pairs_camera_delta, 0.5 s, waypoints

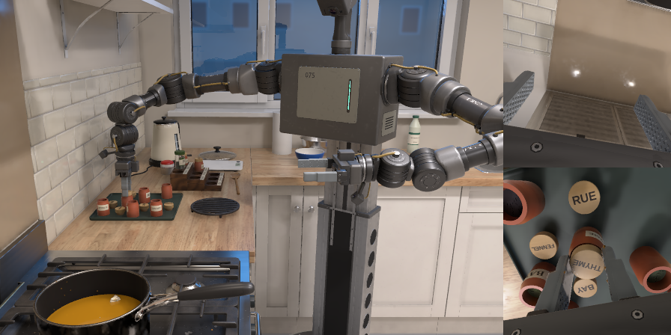R -452 86 1654, -3 97 25, -1 -25 97, 33. L 129 6 1089, -100 2 -1, 1 26 -97, 109. Base. Camera 1496, 1 -97 -26

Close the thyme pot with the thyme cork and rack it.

R: position x=-1 y=-25 z=-7 rotation rx=+0.3 ry=-0.1 rz=-0.9 grip=-13 | L: position x=-7 y=+1 z=+0 rotation rx=+0.0 ry=+0.1 rz=-0.3 | base forward=+0 left=+0 turn_left=+0.0
